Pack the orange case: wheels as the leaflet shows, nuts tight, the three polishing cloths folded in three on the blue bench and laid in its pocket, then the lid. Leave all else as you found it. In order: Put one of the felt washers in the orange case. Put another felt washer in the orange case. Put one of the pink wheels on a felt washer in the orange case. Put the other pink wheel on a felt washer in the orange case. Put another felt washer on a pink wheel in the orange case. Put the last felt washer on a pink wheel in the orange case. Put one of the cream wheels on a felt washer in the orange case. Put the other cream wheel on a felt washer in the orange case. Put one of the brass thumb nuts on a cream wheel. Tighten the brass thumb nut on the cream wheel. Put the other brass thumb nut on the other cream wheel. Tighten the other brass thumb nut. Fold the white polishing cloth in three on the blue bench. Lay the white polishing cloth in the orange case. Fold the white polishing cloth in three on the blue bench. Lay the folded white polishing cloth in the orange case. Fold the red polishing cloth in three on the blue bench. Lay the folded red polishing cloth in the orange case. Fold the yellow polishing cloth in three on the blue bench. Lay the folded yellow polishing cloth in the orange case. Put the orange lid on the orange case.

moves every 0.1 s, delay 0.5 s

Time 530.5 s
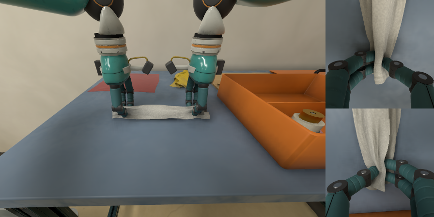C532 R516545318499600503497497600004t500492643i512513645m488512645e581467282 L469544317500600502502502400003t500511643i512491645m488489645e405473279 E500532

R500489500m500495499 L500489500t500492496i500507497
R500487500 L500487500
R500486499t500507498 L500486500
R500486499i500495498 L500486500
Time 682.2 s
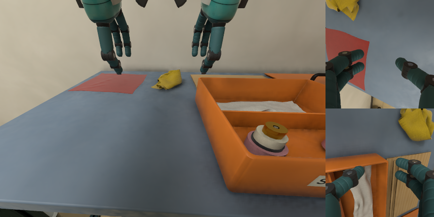C532 R521516329500591540499460591050t500466646i512533647m488533647e593448279 L471516328500592540501540408050t500534645i512467647m488467647e421421272 E500532

B499529505
B499526504
B499523504
B499521504
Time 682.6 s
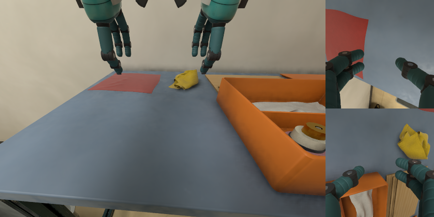C532 R520515330500591540499460591050t500466646i512533647m488533647e589447280 L470514329500592540500540408050t500534645i512467647m488467647e417420273 E500532

B499518503
B499515502
B500512502
B500509501
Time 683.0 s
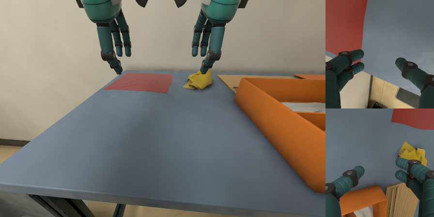C532 R522515330500591540498460591050t500466646i512533647m488533647e593446280 L472514330499592540501540408050t500534645i512467647m488467647e421419273 E500532

B500505501
hold
L501500500
hold
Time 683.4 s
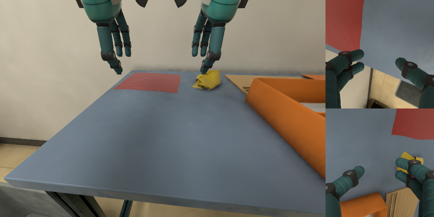C532 R523516329500591540499460591050t500466646i512533647m488533647e592448279 L473515328500592540500540408050t500534645i512467647m488467647e420421272 E500532

hold
hold
R498501504 L498501505
R497503509501501500500 L497503510501501500500
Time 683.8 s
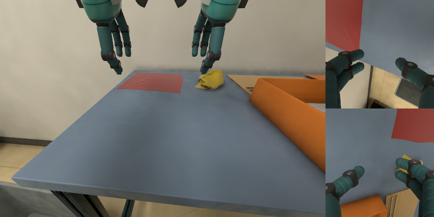C531 R524514329500591540499460591050t500466646i512533647m488533647e593445278 L474513328500592540500540408050t500534645i512467647m488467647e421419272 E500532

R494506514501502500500 L494506516501502500500
R491507519501503500500 L492507522501502500500
R489508524502503500500 L489508529502503500500
R488510528502503500500 L488509534502504500500
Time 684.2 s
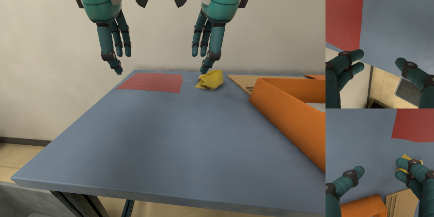C531 R524514329500591540499460591050t500466646i512533647m488533647e593445278 L473513329500592540500540408050t500534645i512467647m488467647e420419272 E500532

R487511529502504500500 L488511535502504500500
R487510530503504500500 L488511535503503500500
R487510530503504500500 L488510535503503499500
R488512529503504500500e473510507 L488511535502504499500
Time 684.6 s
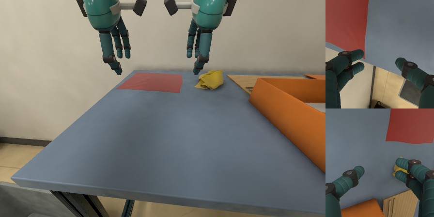C531 R520517338501591542503458591050t500466646i512533647m488533647e586449282 L470516339501591542497542409050t500534645i512467647m488467647e419424275 E500532

R490515527503503500500e474511505 L490515533503504500500
R493518526503503500500 L492519532503503500500
R495521525504503500500 L495521531503503500500
R496525522503503499500 L496525528503503499500
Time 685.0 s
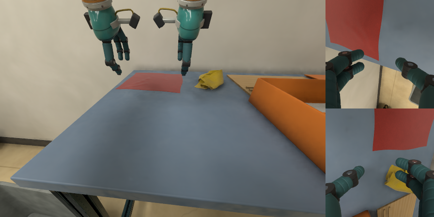C531 R514521351504589545508455589050t500466646i512533647m488533647e575454286 L465521355504589545492545411050t500534645i512467647m488467647e418433279 E500532

R497523517503503499500 L497523522503502499500
R498519511 L497520515503502500500
R500515506 L499516508
R500511503 L500512504
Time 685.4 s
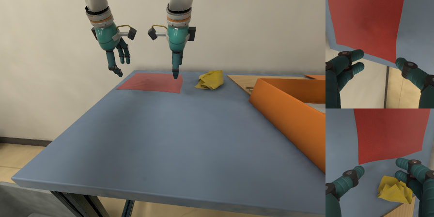C531 R511530363507587548512451586050t500466646i512533647m488533647e563461288 L462529369507588548488548413050t500534645i512467647m488467647e421446284 E500532

L501506501
R500502500 L500503500
hold
hold
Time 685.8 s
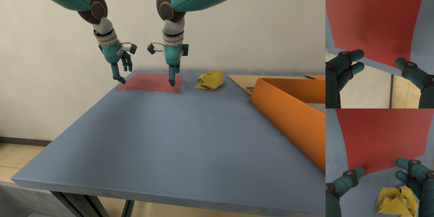C532 R508538368509586550514449585050t500466646i512533647m488533647e555468289 L459537377509586550485551415050t500534645i512467647m488467647e421456287 E500532

hold
hold
R500501501
R501502501 L500500500
R500502501 L500501501
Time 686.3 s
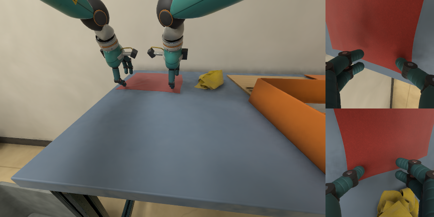C531 R510540368509586551514449585050t500466646i512533647m488533647e556469288 L461539377509586551485552416050t500534645i512467647m488467647e424458287 E500532

R500502501
R500502501
R500502501
R500502501 L500501500
R500502501
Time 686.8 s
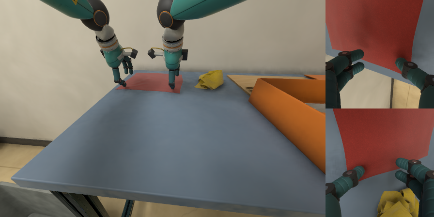C531 R510540369509586551514449585050t500466646i512533647m488533647e556470288 L461540377509586551485552416050t500534645i512467647m488467647e424459287 E500532

R500502501 L500501501
R500502501
R500502501
R500502501 L500501500
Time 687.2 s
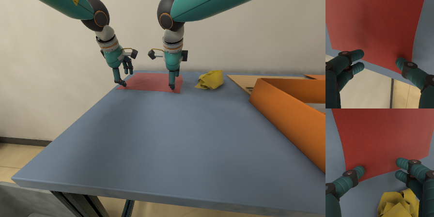C531 R510541369509586551514449585050t500466646i512533647m488533647e555471288 L461540377509586551485552416050t500534645i512467647m488467647e425459287 E500532

hold
Rt500499500
R501502499 L500501499
R501502497t500498500 L500501497
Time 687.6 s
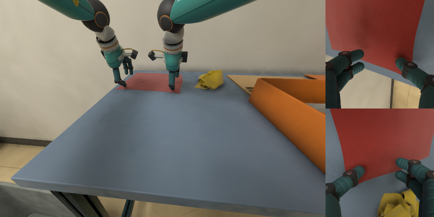C531 R510542370509586551514449585050t500466646i512533647m488533647e555471288 L461540377509586551485552416050t500534645i512467647m488467647e425459287 E500532

R500502495t500497500 L500501495
R500503492 L500501492
R500504490t500496501 L500502490
R500505487t500495501 L500503488
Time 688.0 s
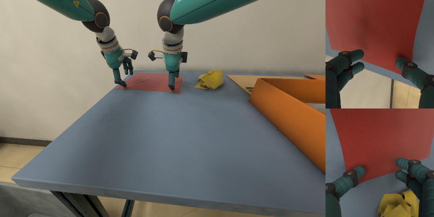C531 R510542370509586550514449585049t500467646i512533647m488533647e555472288 L461540377509586551485552416050t500534645i512467647m488467647e425459287 E500532

R500506485t500494501 L500504486
R500507483t500492501 L499505485
R500508482t500490502 L499506484t500504501
R499509482500500500500t500488502 L499507483t500506501
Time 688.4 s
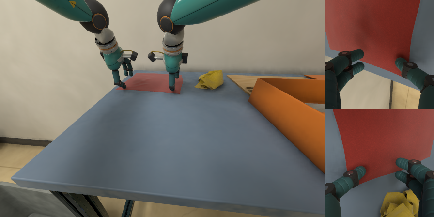C531 R510543367509586551514449585047t500469645i512533647m488533647e557471288 L461541374509586551485552416050t500534645i512467647m488467647e424458287 E500532

R500510481t500486503 L499507482500500500500t500508502
R500511480t500483503 L499508482t500511502
R500511480t500480503 L499509482t500513503
R500511480t500477504 L498509482t500516503
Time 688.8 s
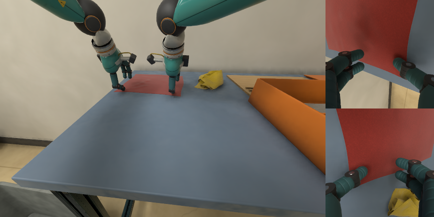C531 R510543361509586551514448584044t500472644i512533647m488533647e561470288 L461542368509586551485552416045t500529644i512467647m488467647e421454286 E500532

R500512480t500474504 L498510481t500519503
R500513480t500471504 L498511481t500522504
R500513479t500469504 L497511481t500524504
R500514478t500466504 L497511480t500527504
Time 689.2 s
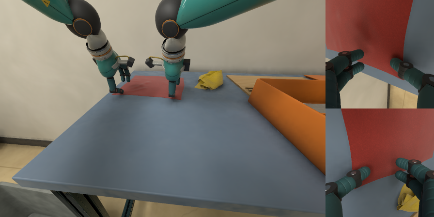C531 R509544353508585551514448584040t500477643i512533647m488533647e565470288 L460543361509585551486552416041t500525643i512467647m488467647e418450284 E500532

R500514478t500463504 L497512480t500530504
R500514478t500461503 L498513480t500533504
R501515478t500459503 L497513480t500535504
R501515478t500458503 L497514480t500538503
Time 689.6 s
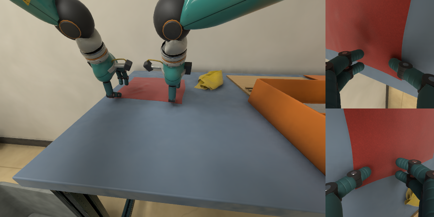C531 R509545346508585552515448584038t500478642i512533647m488533647e568469288 L460544353509585551486552416038t500523642i512467647m488467647e415447283 E500532

R501516480t500456502 L497514481500499501500t500540503
R500515482t500455502 L497514483t500542503
R501515483t500453501 L497514485t500543502
R501515485499500499500t500453501 L496514487498500500500t500544502
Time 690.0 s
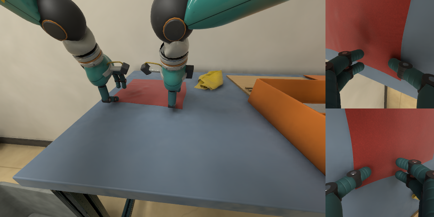C531 R508545337508585552515448584038t500478642i512533647m488533647e571469288 L460544345509585551486552416038t500522642i512467647m488467647e411446281 E500532

R501514488 L496514488t500545501
R501514490 L496514490
R501513492 L496513493t500544501
R501512494 L496512495
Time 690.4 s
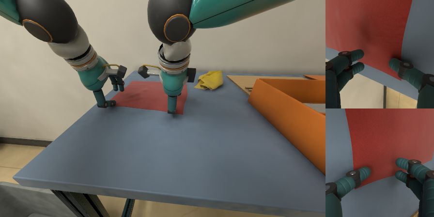C531 R508545330508585551515448584040t500477642i512533647m488533647e572469288 L460544339509585552486553416039t500523642i512467647m488467647e407445280 E500532

Lt500542500
hold
Rt500460499 Lt500539499
Lt500537499
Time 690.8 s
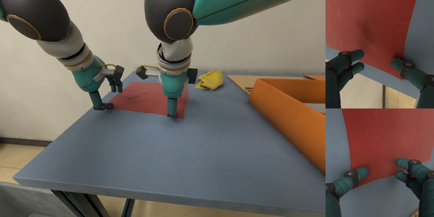C531 R508544327508585552514448584043t500473642i512533647m488533647e573469288 L460543335509585552486552416043t500527642i512467647m488467647e405445278 E500532

Lt500536500
R502513496t500462500 L497514497
R502509497498500499500t500463500 L497510497498500501500t500535500
R502504498t500465500 L497505498t500534500
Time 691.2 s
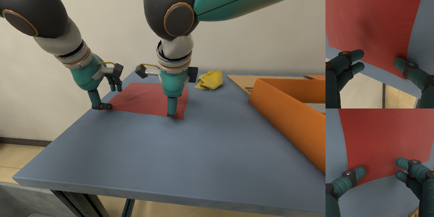C531 R508543326508585551515448584047t500469643i512533647m488533647e573468288 L460542335509585551486552416048t500532643i512467647m488467647e405444278 E500532

R501500498498500499500 L497501499498500502500t500531500
R501496499497500500500t500474499 L498497500497499502500t500525499
R501494501496500500500t500483499 L498494502496499502500t500516499
R502495505495500500500t500495500 L499495505494500502500t500505500
R501496507493500501500t500513502 L501497507493501501500t500488501
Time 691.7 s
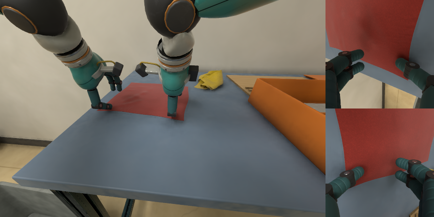C531 R508542326508586550515449585052t500464644i512533647m488533647e573468287 L460542334509586550486551415052t500536644i512467647m488467647e405443278 E500532

R501500507491500502500t500524501 L502501507491501501500t500477501
R502503507490500502500t500524500 L502503507490500502500t500477500
R502503507490501502500t500517499 L502503507490500502500t500484499
R501503506490501502500 L502503507490500501500
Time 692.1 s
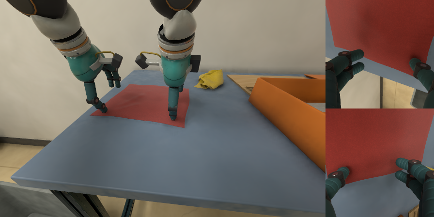C531 R508538326508589545514454588079t500437645i512533647m488533647e575464287 L459537334507589545485546412077t500562645i512467647m488467647e407437277 E500532

R501504506491500502500 L502504507490500501500
R501504507491500501500 L502504508490501502500
R502505507490500501500 L502506508490501502500t500499500
R502506508490500502500 L501507508491500501500
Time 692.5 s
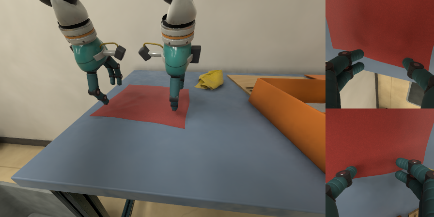C531 R509537329507593535516464592059t500457646i512533647m488533647e575464287 L459536337505593535484536408058t500542646i512467647m488467647e411437278 E500532

R502507508490500502500e491504502 L501507508491500501500
R502507508491500502500 L502507508490500502500
R501506507492500502500 L501508507491500502500
R501507506492500501500 L502507506493500501500
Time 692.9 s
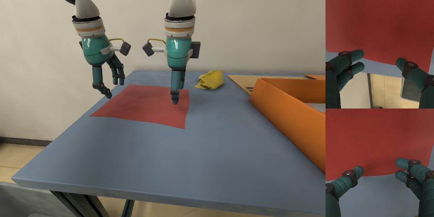C531 R510537332504598520517479596051t500465646i512533647m488533647e573466287 L461536341503598520482520404051t500535645i512467647m488467647e416443282 E500532

R501509504494501501500 L501508504494500501500
R500510502 L501510502
R501510501499500500500 L500511501498500500500
R501509500 L499509501
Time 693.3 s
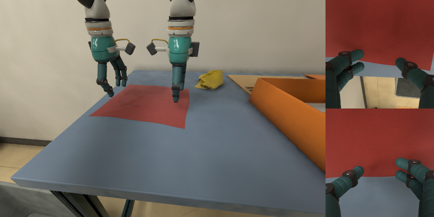C531 R510538335501600506518493598051t500465646i512533647m488533647e569468288 L461538344500600506482506402050t500534645i512467647m488467647e422450285 E500532

hold
R500503500 L500503500
hold
hold
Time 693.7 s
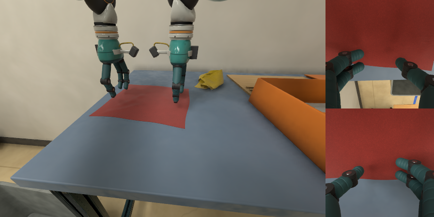C531 R511541337500600500518500598051t500465646i512533647m488533647e566470288 L462540346499600500482500402050t500534645i512467647m488467647e426454287 E500532

hold
hold
hold
R500503499 L501503499
hold
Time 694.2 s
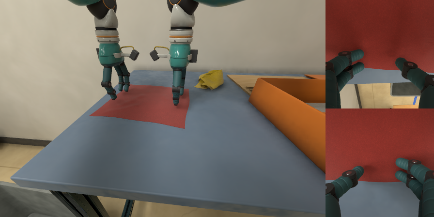C531 R511543337500600499518500598051t500465646i512533647m488533647e566471288 L461542346499600499482499402050t500534645i512467647m488467647e426456287 E500532

R500502500
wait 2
R500501497 L499501498
R499501494 L499501495500501500500
R499501490500501500500 L499501492
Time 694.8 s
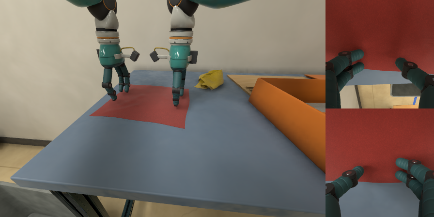C531 R511543337500600499518500598051t500465646i512533647m488533647e566471288 L462543346499600499482499402050t500534645i512467647m488467647e427456287 E500532

R499500488500502500500 L499501490501501500500
R499500487 L499501489501502500500
R498501487499501500500 L499501489e494491497
R498501490499501500500 L499501492
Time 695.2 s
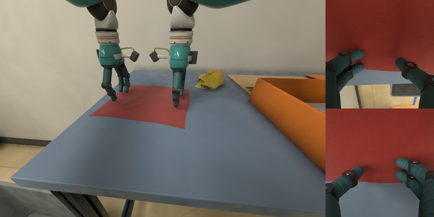C531 R511543336500600499518500598051t500465646i512533647m488533647e566471288 L461543345499600499481499402050t500534645i512467647m488467647e426455287 E500532

R499501493500501500500 L499500494500501500500
R500501496
hold
hold
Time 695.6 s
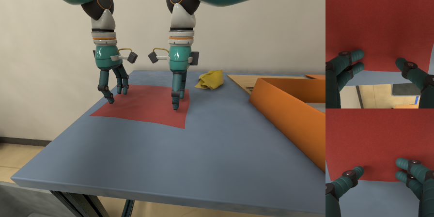C531 R510543331500600500520500598051t500465646i512533647m488533647e569471288 L461543341499600500479500402050t500534645i512467647m488467647e423453286 E500532

hold
hold
R500500500
L500500500
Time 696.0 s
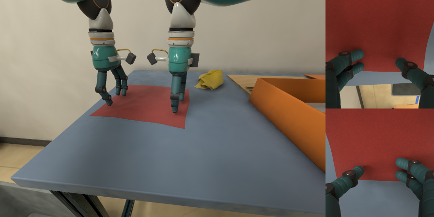C531 R510543328500600499521500598051t500465646i512533647m488533647e571471287 L461543339499600500478500402050t500534645i512467647m488467647e421451285 E500532

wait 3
R500502500 L500502500
R500503500 L500503500
R500504500 L500504500
R500503500 L500503500
R500503500 L500503500
R500503500 L500503500
R500504500 L500504499
R500504500 L500504500
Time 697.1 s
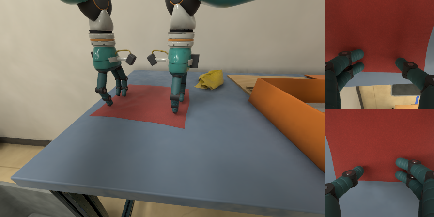C531 R510544328500600499521501598051t500465646i512533647m488533647e571471287 L461544339499600500478500402050t500534645i512467647m488467647e421451285 E500532

R500503500 L500504500
R500504500
hold
hold
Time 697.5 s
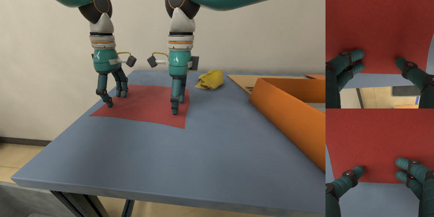C531 R510545328500600499521501598051t500465646i512533647m488533647e570472287 L461545339499600500478500402050t500534645i512467647m488467647e421452286 E500532

hold
Li500499501
L500503499m500499501
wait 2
Rt500501500
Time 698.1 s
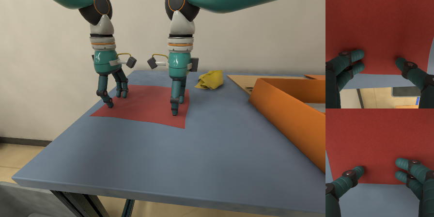C531 R510546328500600500521500598050t500466646i512533647m488533646e570473287 L461545339500600501478501402050t500534645i512467646m488467646e421453286 E500532

R500502500 L500503500500500500500
R500502500500500500500
L500502500500500500500
Rm500501500
R500502500
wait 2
Rt500509500i500492500m500492500 Lt500492500i500508500m500509500
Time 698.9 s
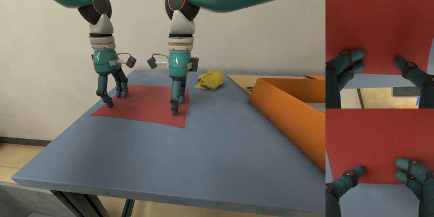C531 R510546328500600501521499598050t500466646i512533647m488533647e571473288 L461545339500600501478501402050t500534645i512467647m488467647e421452286 E500532

R500503500t500512500i500488500m500488500 L500503500t500488500i500512500m500512500
Rt500508500i500492500m500492500 Lt500499500i500502500m500502500
Rt500504499i500497499m500497499 L500504499t500495499i500504499m500504499
Rt500508498i500495499m500495499 Lt500492498i500507498m500507498
Rt500509498i500494499m500494499
hold
